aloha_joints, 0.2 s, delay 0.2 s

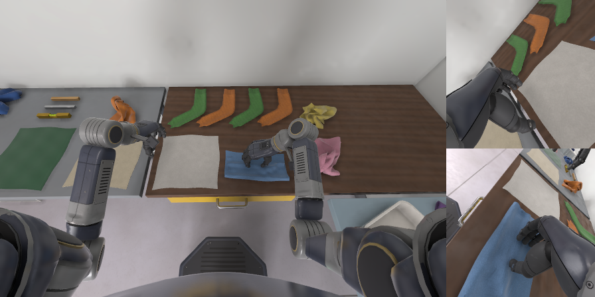R joints 9 18 -5 83 39 -99 -83, 440 -131 820, 0 0 -100, 7 100 0, 40, tips 15 19 124, 21 74 125, 4 74 125, -12 75 122, -27 77 109. L joints 68 27 -66 110 31 -82 -4, 470 239 922, 0 0 -100, -97 26 0, 74, tips 15 -2 124, 21 -91 125, 4 -91 126, -13 -92 121, -27 -93 108. Torso joints 622. Base. Head 0 57. Camera 103 0 1469, 54 0 -84, 0 -100 0
[1.182, 0.471, -1.155, 1.919, 0.539, -1.423, -0.077, 0.77, 0.015, -0.002, 0.124, 0.021, -0.091, 0.125, 0.004, -0.091, 0.126, -0.013, -0.092, 0.121, -0.027, -0.093, 0.108, 0.164, 0.322, -0.089, 1.443, 0.681, -1.723, -1.454, 0.42, 0.015, 0.019, 0.124, 0.021, 0.074, 0.125, 0.004, 0.074, 0.125, -0.012, 0.075, 0.122, -0.027, 0.077, 0.109, 0.622, 0.000, 0.000, 0.000, -0.001, 1.001]

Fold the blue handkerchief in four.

[1.182, 0.471, -1.155, 1.919, 0.539, -1.423, -0.077, 0.77, 0.015, -0.002, 0.124, 0.021, -0.091, 0.125, 0.004, -0.092, 0.125, -0.013, -0.092, 0.121, -0.027, -0.093, 0.108, 0.165, 0.320, -0.089, 1.436, 0.680, -1.718, -1.460, 0.42, 0.015, 0.019, 0.124, 0.021, 0.075, 0.125, 0.004, 0.075, 0.125, -0.012, 0.076, 0.122, -0.027, 0.077, 0.110, 0.622, 0.000, 0.000, 0.000, -0.001, 1.001]
